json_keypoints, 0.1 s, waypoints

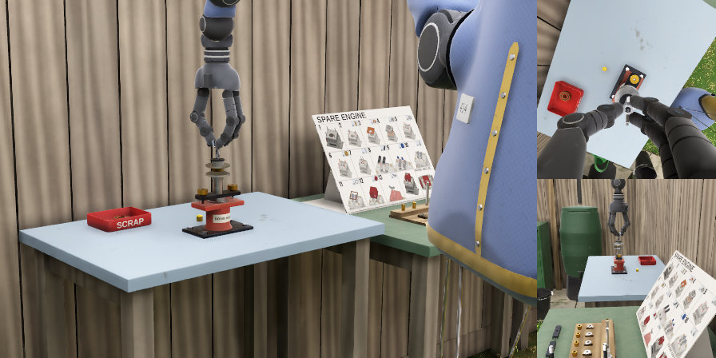R 395 -837 1025, 0 -1 -100, -76 65 -1, 8, tips 0 -17 176, 15 13 178, -15 14 179. Base. Camera 773 1176 1322, -24 -95 -19, -97 24 1
{"arm": {"points": [395.2, -835.9, 1144.7, 405.7, -846.2, 1024.8, 384.6, -828.0, 1024.6], "thumb": [0.0, -16.6, 176.5], "index": [15.2, 13.3, 177.7], "middle": [-15.2, 14.2, 178.5]}, "base": [0.0, 0.0, 0.000]}

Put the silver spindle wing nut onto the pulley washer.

{"arm": {"points": [393.9, -833.5, 1144.3, 403.6, -843.2, 1024.6, 388.3, -830.3, 1024.0], "thumb": [0.0, -12.0, 175.0], "index": [15.2, 9.4, 176.4], "middle": [-15.2, 9.3, 176.9]}, "base": [-0.1, 0.1, 0.001]}
